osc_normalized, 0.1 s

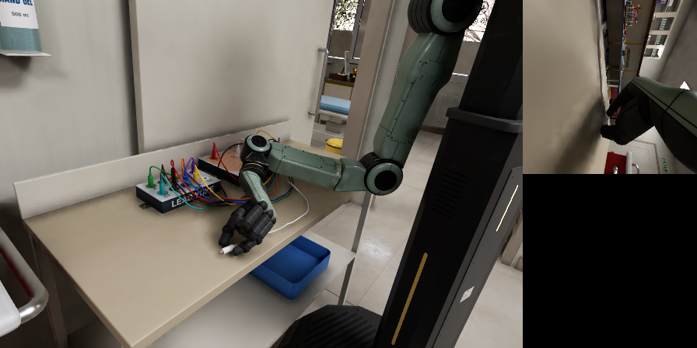R 108 475 15, -22 79 -58, -97 -20 10, 11, tips 17 35 148, 21 78 150, 8 52 90, -13 48 79. Base. Camera -378 748 424, 76 -51 -40, -52 -85 9

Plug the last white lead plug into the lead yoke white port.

[-0.001, 0.002, -0.004, 0.000, 0.000, 0.000, 0.80, 0.000, 0.000, 0.000, 0.000, 0.000, 0.000, 0.000, 0.000, 0.000, 0.000, 0.000, 0.000, 0.000, 0.000, 0.000]
